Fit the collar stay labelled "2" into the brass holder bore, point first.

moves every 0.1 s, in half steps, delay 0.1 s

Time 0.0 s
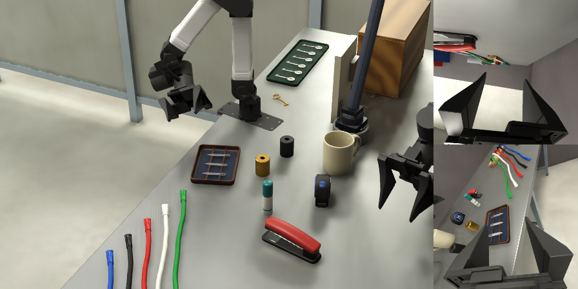C534 R463759665507540408408538510075 L586761555442548434572491431075

hold
R509502498504486509500
R521508497509466523500
R534510495514438544500
R543512493518410566495
R549514491515390579500
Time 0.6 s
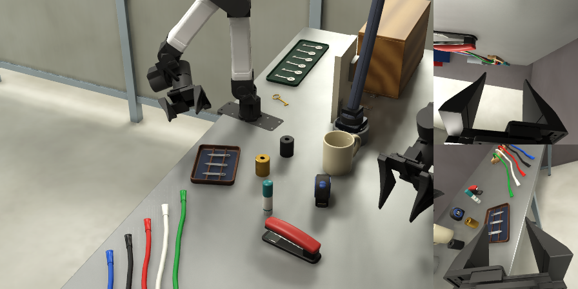C534 R463759665512542410405532503075 L586761555442548434572491431075

R552518489511378587494
R552522487507372586500
R550524489502370582494
R548524488496368579500
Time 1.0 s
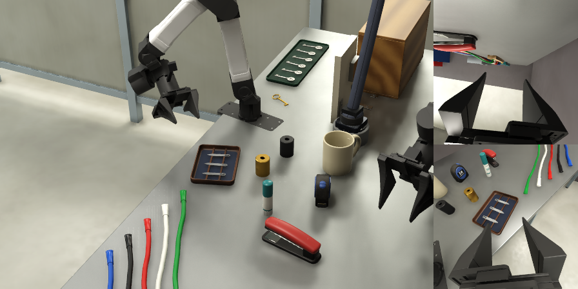C534 R467760661534557425410495456064 L586761555442548434572491431075

R546526488493366574495
R544526486490364570500
R540526485489362565494
R534526485486360560500
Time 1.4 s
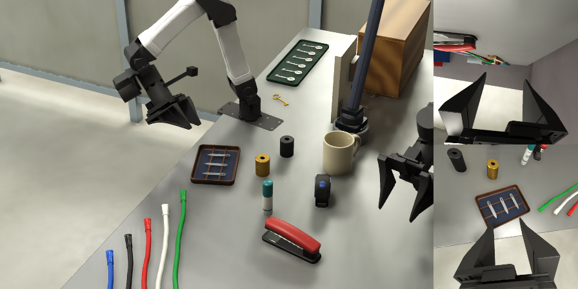C534 R474762655548571449460466415053 L586761555442548434572491431075

R528526484485358556495
R522526483486356552500
R519526482485354548494
R515524481485352546500
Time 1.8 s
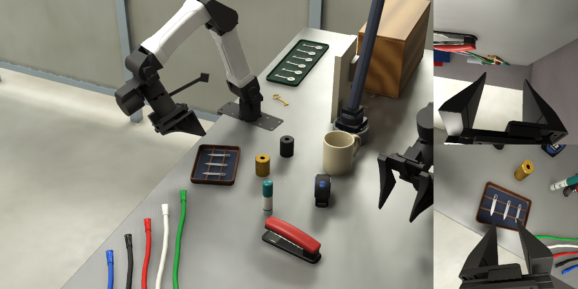C534 R479765649550583475530457415042 L586761555442548434572491431075

R509524478486352542495
R504526474487350538500
R499526469488348536497
R495528460488346536500
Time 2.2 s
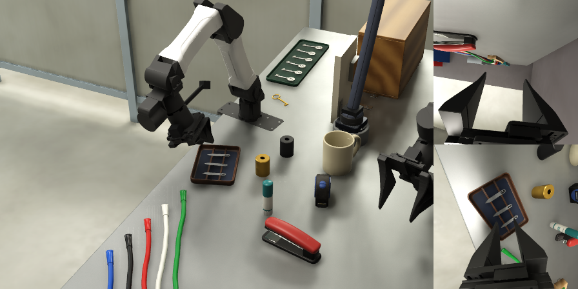C534 R484767642539592497584463460031 L586761555442548434572491431075

R490530446485346538500
R488526444486344536500
R488522446488344534500
R489518448490344533500
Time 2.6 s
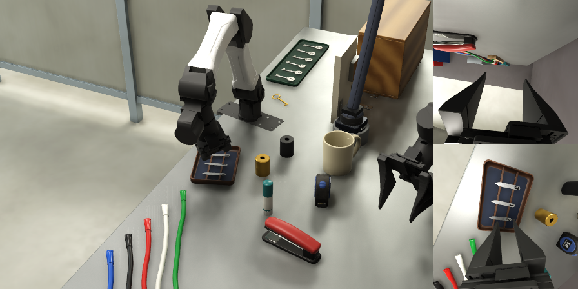C534 R488771636521597512593477528028 L586761555442548434572491431075

R494520455497346532500
R495520466501354531500
R495510470500368529500
R492496472497390524500
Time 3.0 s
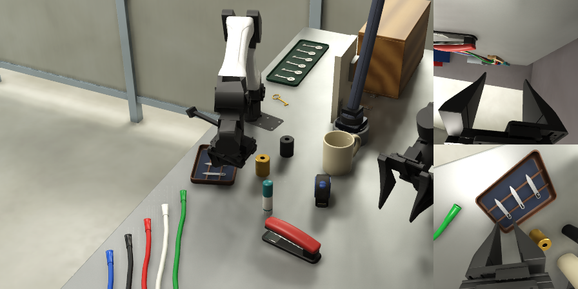C534 R491775631499598518555486582028 L586761555442548434572491431075

R491488477494414519500
R491492486495442513500
R493506494500466510500
R494510499501482506500
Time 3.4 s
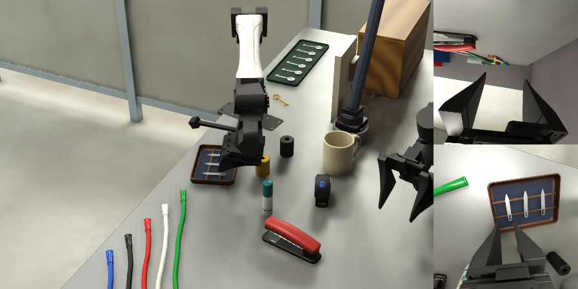C534 R492777630484597516515487598028 L586761555442548434572491431075

hold
R497504497
hold
hold
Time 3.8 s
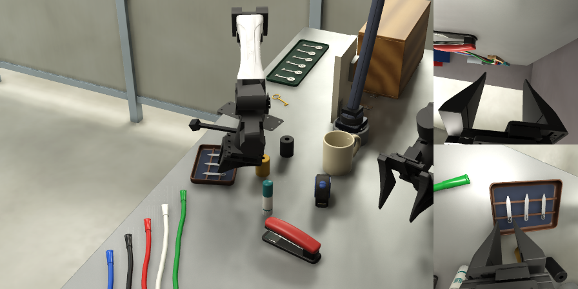C534 R491778630482597516510486598028 L586761555442548434572491431075

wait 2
R506496499490504498500
R515494499483512494500
R516498502475520492500
R516502504468526488500
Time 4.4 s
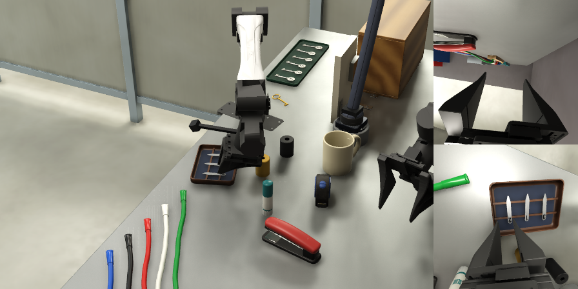C534 R491779631482597515511487598028 L586761555442548434572491431075

R514508503468528488500
R512518503472524489500
R510530502481518492500
R509536504491510494500
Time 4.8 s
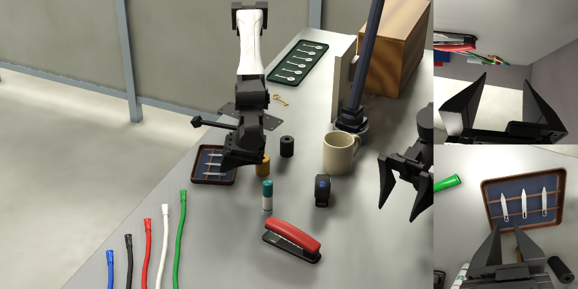C534 R493780633487599507520496598028 L586761555442548434572491431075

R508532502495506497500
R506526499497504497500
R506522499
hold
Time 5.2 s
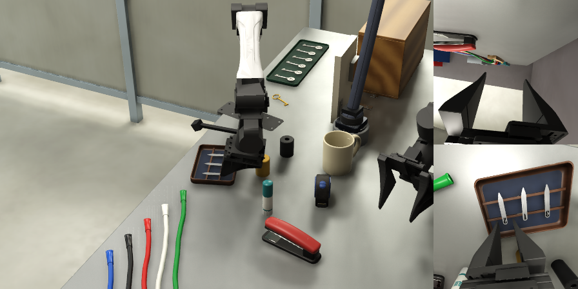C534 R493784634487599505522497598028 L586761555442548434572491431075

hold
R505516505
hold
hold
R503518505503506497500
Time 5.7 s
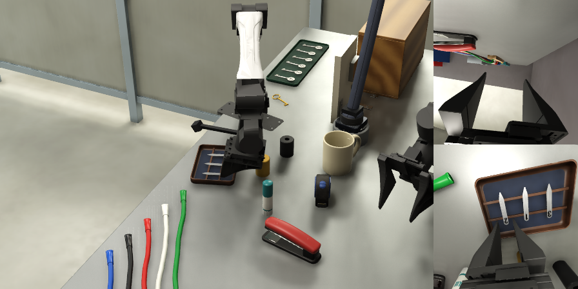C534 R493784633487599505522498598028 L586761555442548434572491431075

R501522504
R501524504
R501526504505506497500
hold
hold
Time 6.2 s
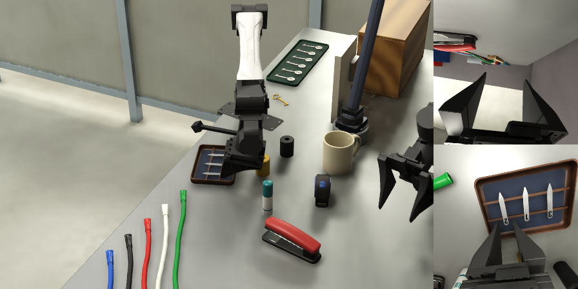C534 R493785633487599505522498597028 L586761555442548434572491431075

R501518506
hold
hold
R501520506
R501522506505506497495
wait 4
R500522508
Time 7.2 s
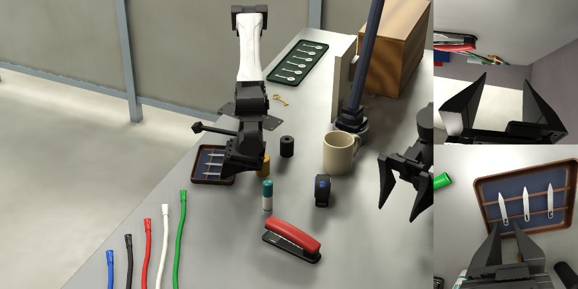C534 R493786633487599505523498597024 L586761555442548434572491431075

R500522508505506497496
hold
R500522510505504495496
hold
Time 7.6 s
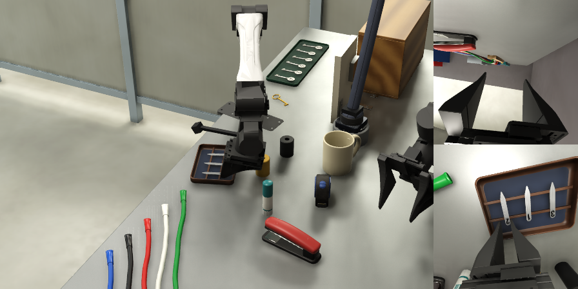C534 R493786633487599505523498597019 L586761555442548434572491431075

R502522511505504495496
hold
R501522513507504496497
hold
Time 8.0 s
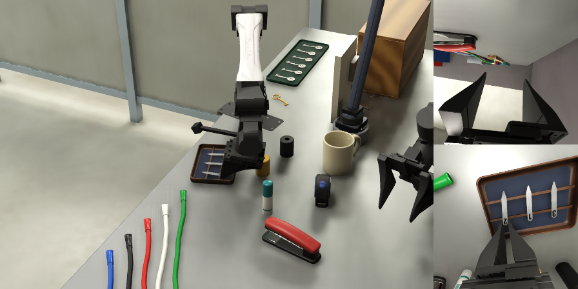C534 R493786633487599504523499597011 L586761555442548434572491431075

R501516513507504496497
R503490513505504497500
R505460515503504497500
R505436515501504496500
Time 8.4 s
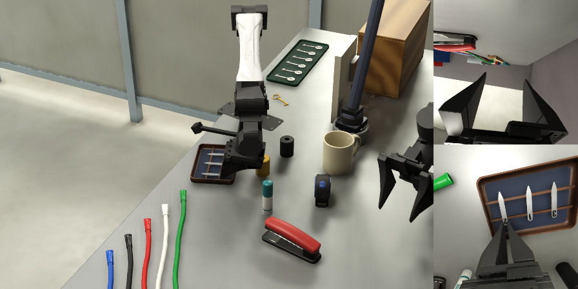C534 R493786633487599505523498597008 L586761555442548434572491431075

R505416513
R505412497490504498500
R505426489488504497500
R506452493
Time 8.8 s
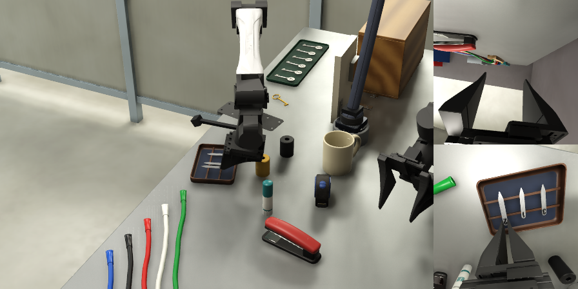C534 R493779634488599506523497597008 L586761555442548434572491431075

hold
hold
R504482499
R505482495493506496500
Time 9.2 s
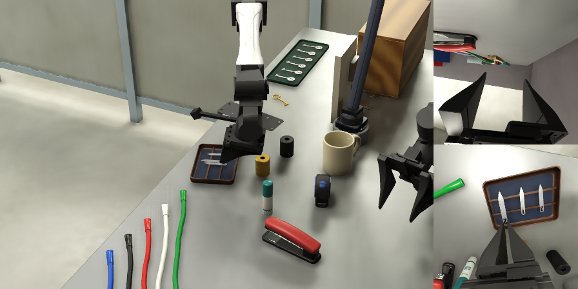C534 R493775634488599505523498597008 L586761555442548434572491431075

R514486491482518488500
R527484488466536478500
R548468480447556461500
R563448477430574447500
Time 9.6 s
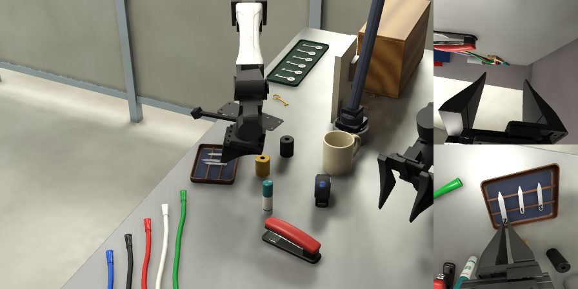C534 R494775634490599503527500596008 L586761555442548434572491431075

R577428477421582433500
R586416473418584421500
R596408477415578413500
R601404480417568405500
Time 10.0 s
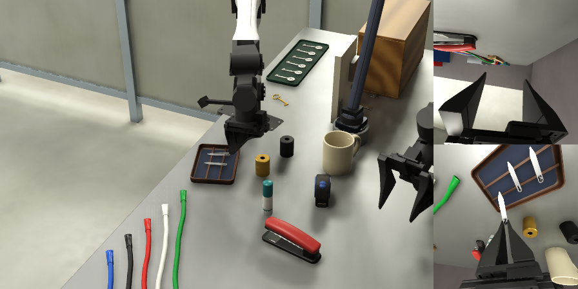C534 R501766633508595470558520579008 L586761555442548434572491431075

R604404485419554399500
R602402486421538396500
R588416492426522401500
R573432496432510411500
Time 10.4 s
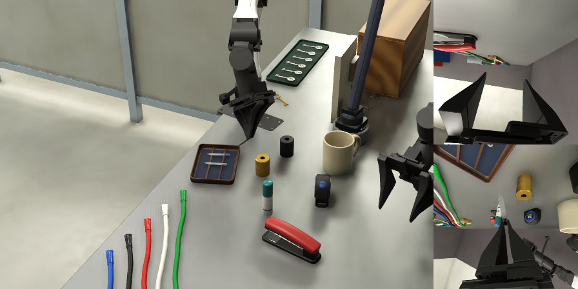C534 R513754633527568432585516550008 L586761555442548434572491431075

R551458501446502430500
R534478502459496447500
R518490500475496467500
R509498498484498482500
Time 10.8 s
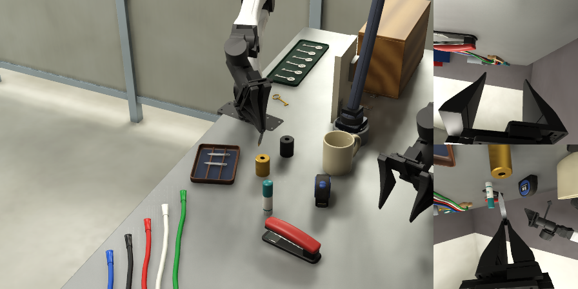C534 R520751635540537416591496542008 L586761555442548434572491431075

R504498499490498491500
R504496499493498494500
R502496500
hold
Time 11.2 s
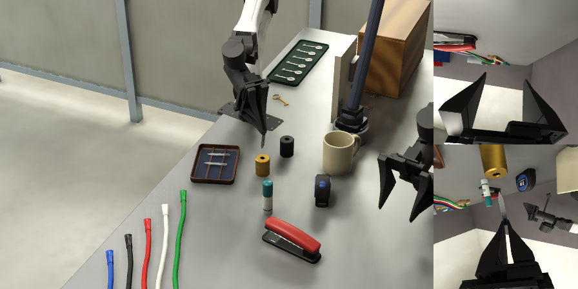C534 R521751635543530415590493542008 L586761555442548434572491431075

hold
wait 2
R507506497497498495500
R508514494
R504526493497498493500
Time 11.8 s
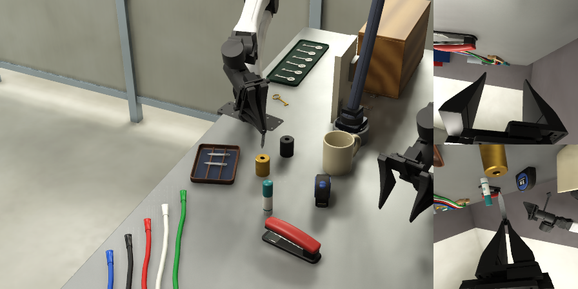C534 R521751635543529414590493543008 L586761555442548434572491431075

R501538496
R500540498501500494500
R502534500501500494500
R504524501
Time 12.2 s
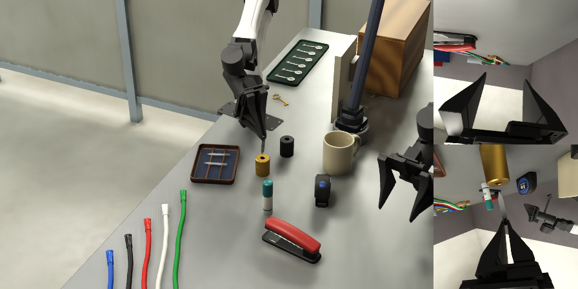C534 R521756635543529415590491543008 L586761555442548434572491431075

R502516500
hold
R504508501501500496500
hold
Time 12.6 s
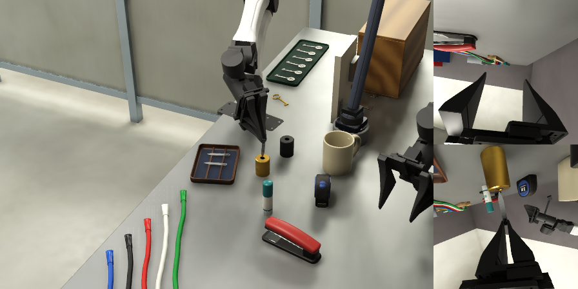C534 R521757634543528414590492542008 L586761555442548434572491431075

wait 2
R502508500501500496500
R500510500499500498500
R502518500497498497500
R502528500
R501536502
R500536502
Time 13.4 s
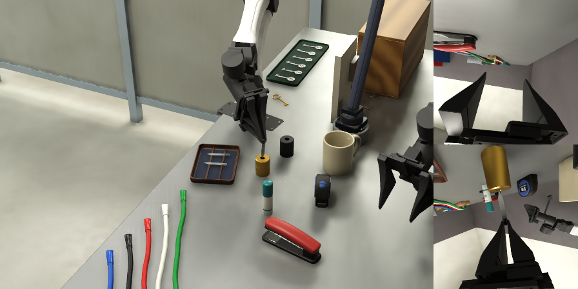C534 R521758634543527414590492543008 L586761555442548434572491431075

R498534500496498499500
R498532500494498501500
R498534500493498503500
R498532501
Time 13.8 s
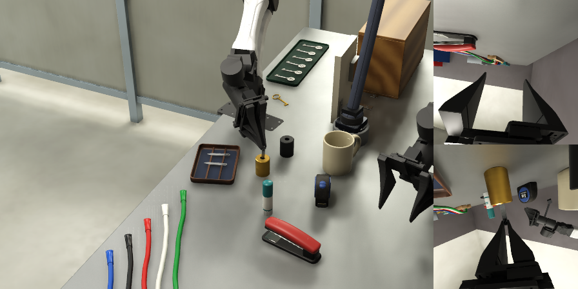C534 R520764635544528414590491543008 L586761555442548434572491431075

R498528501493498504500
R498524501
R500518502495496503500
R500514502497496503500
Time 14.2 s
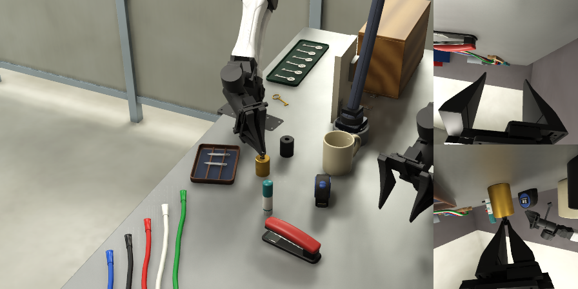C534 R520769636543528414590491542008 L586761555442548434572491431075

R500510502
hold
hold
R499510504500500502520
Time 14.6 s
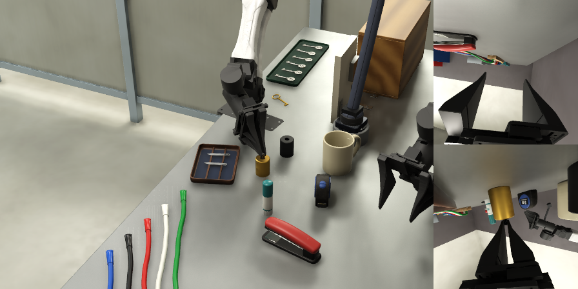C534 R520769636544528415590491543008 L586761555442548434572491431075

hold
hold
hold
R500502508502498500500
R504490517509496498500
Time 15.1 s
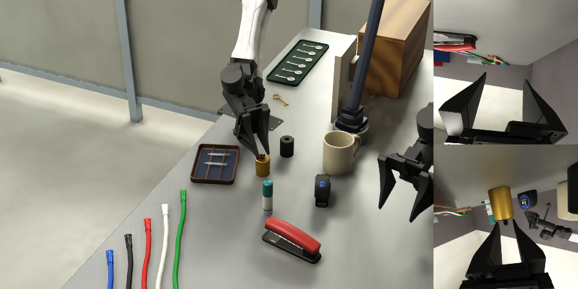C534 R520769636544528415590491543028 L586761555442548434572491431075

R506466534513492495500
R509434551513490495500
R503404556507488496500
R496398561501490496500
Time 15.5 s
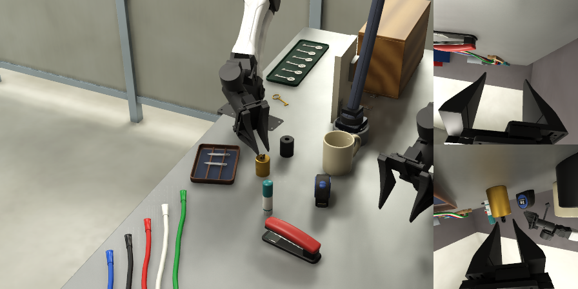C534 R520766638544530416590489543028 L586761555442548434572491431075

R493420556501494496500
R490450543500498498500
R498470528500498498500
R502480517498496500500
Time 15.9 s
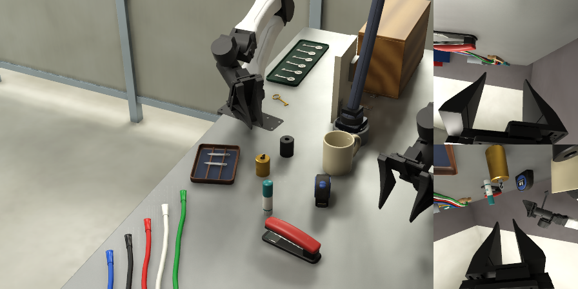C534 R516751643543527414590493543028 L586761555442548434572491431075

hold
hold
hold
hold
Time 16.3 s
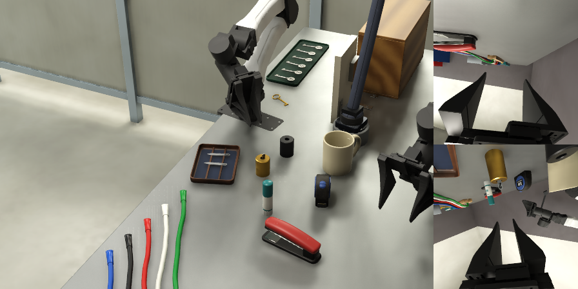C534 R516751645543528414590491542028 L586761555442548434572491431075

hold
hold
hold
hold
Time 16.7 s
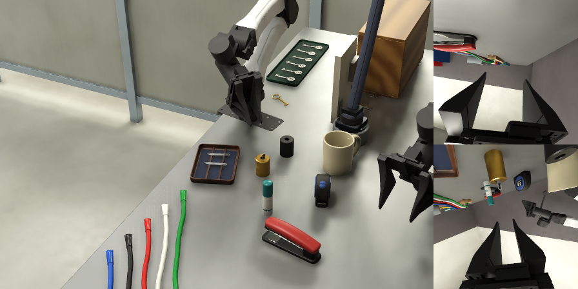C534 R516751645544528414590491543028 L586761555442548434572491431075

hold
hold
hold
